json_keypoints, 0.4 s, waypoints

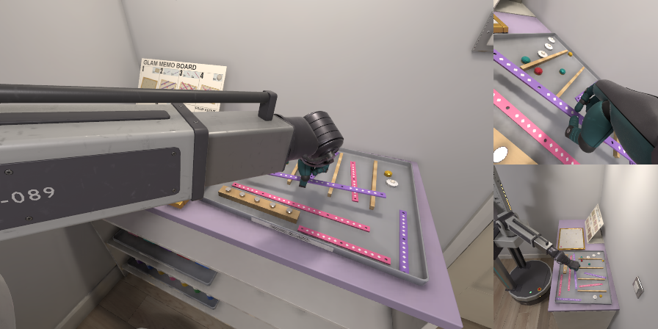R 668 -249 59, 0 0 -100, 98 18 0, 0, tips 18 35 105, 19 59 104, 6 33 76, -8 29 69, -17 31 61. Base. Camera 182 -360 458, 69 42 -58, 51 -86 -1
{"arm": {"points": [667.2, -249.0, 179.2, 657.8, -250.7, 59.2, 677.5, -247.1, 59.2], "thumb": [18.1, 34.7, 104.8], "index": [19.3, 58.8, 104.4], "middle": [6.4, 32.6, 76.2], "ring": [-8.1, 29.2, 68.9], "little": [-16.9, 30.7, 60.9]}, "base": [0.0, 0.0, 0.000]}

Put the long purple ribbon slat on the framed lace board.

{"arm": {"points": [647.3, -93.3, 189.2, 635.9, -94.2, 69.3, 654.3, -86.5, 69.2], "thumb": [18.2, 36.5, 102.1], "index": [20.0, 54.0, 101.9], "middle": [6.3, 32.5, 76.7], "ring": [-8.4, 29.0, 67.7], "little": [-16.1, 30.9, 61.7]}}
